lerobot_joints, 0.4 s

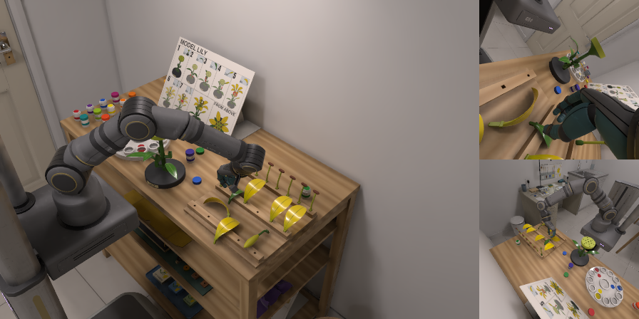R joints 46 44 6 80 29 79 -148, 437 -215 84, 18 0 -98, -5 100 0, 20, tips 17 22 105, 17 57 105, 4 52 104. Torso joints 591. Base. Camera -243 -942 1022, 54 55 -64, 71 -70 0
{"j1.pos": 45.8, "j2.pos": 44.5, "j3.pos": 6.0, "j4.pos": 79.6, "j5.pos": 28.5, "j6.pos": 78.6, "j7.pos": -148.4, "grip.pos": 24, "thumb_x.pos": 16.7, "thumb_y.pos": 22.4, "thumb_z.pos": 105.2, "index_x.pos": 17.4, "index_y.pos": 57.2, "index_z.pos": 105.5, "middle_x.pos": 3.6, "middle_y.pos": 52.1, "middle_z.pos": 104.2, "t1.pos": 591.5, "forward.pos": 0.0, "left.pos": 0.0, "turn_left.pos": 0.0}

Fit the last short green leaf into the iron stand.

{"j1.pos": 45.8, "j2.pos": 44.5, "j3.pos": 6.0, "j4.pos": 79.5, "j5.pos": 28.5, "j6.pos": 78.7, "j7.pos": -148.3, "grip.pos": 18, "thumb_x.pos": 17.6, "thumb_y.pos": 23.0, "thumb_z.pos": 105.4, "index_x.pos": 17.3, "index_y.pos": 57.3, "index_z.pos": 105.5, "middle_x.pos": 4.0, "middle_y.pos": 42.2, "middle_z.pos": 98.8, "t1.pos": 591.5, "forward.pos": 0.0, "left.pos": 0.2, "turn_left.pos": 0.0}
